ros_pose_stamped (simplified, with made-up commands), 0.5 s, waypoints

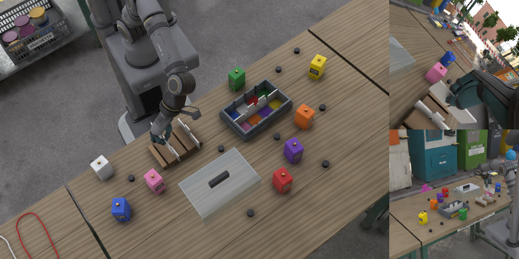R 519 -104 133, 1 0 -100, 14 -99 0, 0, tips 13 33 104, 20 46 105, 6 46 105. Base. Camera 1204 -217 1285, -50 16 -85, 46 88 -10
pose: {position: {x: 0.5195, y: -0.1037, z: 0.1333}, orientation: {x: -0.998, y: -0.069, z: -0.003, w: 0.001}}
gripper: {position: 0.0002}
thumb: {thumb_x: 0.0128, thumb_y: 0.0328, thumb_z: 0.1041}
index: {index_x: 0.0197, index_y: 0.0456, index_z: 0.1054}
middle: {middle_x: 0.0059, middle_y: 0.0456, middle_z: 0.1050}
base: {forward: 0.0000, left: 0.0000, turn_left: 0.000}

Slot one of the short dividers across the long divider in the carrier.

pose: {position: {x: 0.5316, y: 0.1126, z: 0.1367}, orientation: {x: -0.996, y: -0.085, z: -0.001, w: -0.001}}
gripper: {position: 0.0000}
thumb: {thumb_x: 0.0137, thumb_y: 0.0404, thumb_z: 0.1013}
index: {index_x: 0.0192, index_y: 0.0419, index_z: 0.1039}
middle: {middle_x: 0.0054, middle_y: 0.0428, middle_z: 0.1038}
